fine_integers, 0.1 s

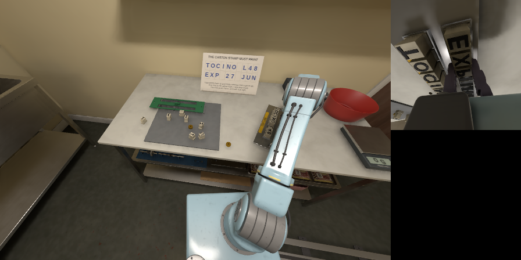R 589 -370 839, 0 0 -100, -54 -84 0, 25. Base. Camera 16 182 1450, 63 -2 -78, -4 -100 0
58896,-37010,83919,30148,-8749,47,2453,0,0,0

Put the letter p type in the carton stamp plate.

58904,-37010,83720,30201,-8767,25,0,-6,-13,-3
